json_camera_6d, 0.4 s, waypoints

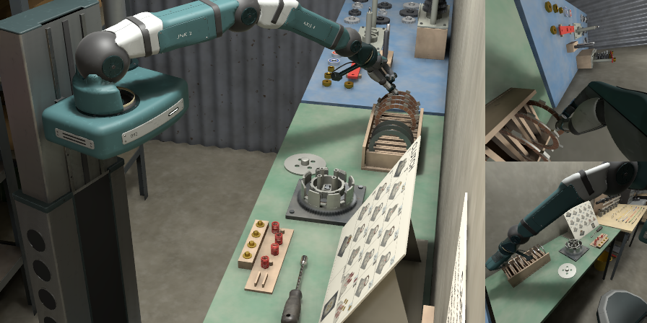R 419 -197 2150, 62 76 20, 29 -46 84, 0, tips 15 40 125, 16 55 126, 6 44 74. Base. Camera 1041, -2 -86 -50
{"arm": {"position": [0.419, -0.197, 2.150], "rotation": [-0.727, 0.460, 0.510, 0.294, -0.463, 0.836], "gripper": 0.000, "thumb": [0.015, 0.040, 0.125], "index": [0.016, 0.055, 0.126], "middle": [0.006, 0.044, 0.074]}, "base": [0.000, 0.000, 0.000]}

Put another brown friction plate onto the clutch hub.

{"arm": {"position": [0.419, -0.205, 2.146], "rotation": [-0.728, 0.459, 0.509, 0.292, -0.463, 0.837], "gripper": 0.000, "thumb": [0.017, 0.051, 0.120], "index": [0.018, 0.044, 0.121], "middle": [0.007, 0.044, 0.071]}, "base": [0.000, 0.000, 0.000]}
